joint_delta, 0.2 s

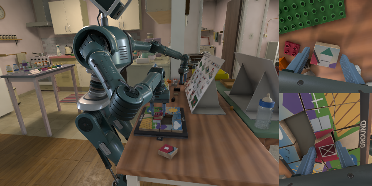R joints 47 48 -72 131 -120 89 -8, 303 -132 47, 1 13 -99, -100 8 0, 45. L joints 83 52 -117 37 -66 68 -48, 515 568 30, 0 1 -100, -50 -87 -1, 68. Torso joints 402. Base. Camera 319 -878 405, -13 94 -32, 99 13 -5

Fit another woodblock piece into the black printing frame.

R492503495506490496503498 L501502500505499498503500 B500500500
